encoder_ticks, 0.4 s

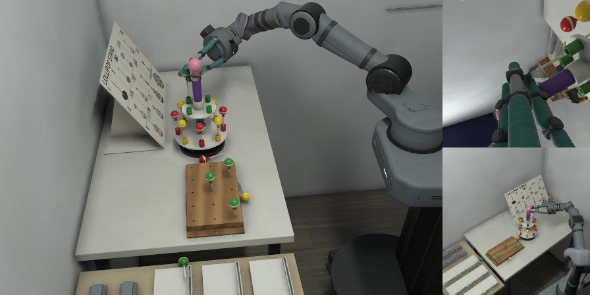R joints 69 -37 59 56 54 101 -68, 705 -160 241, 57 81 -11, 12 -21 -97, 24. Torso joints 647. Base. Camera 522 1007 906, 6 -77 -63, -100 -4 -4
2830,1622,2724,2680,2667,3200,1270,24,647,0,0,2048

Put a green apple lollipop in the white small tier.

2820,1628,2717,2674,2657,3186,1285,16,647,0,0,2048
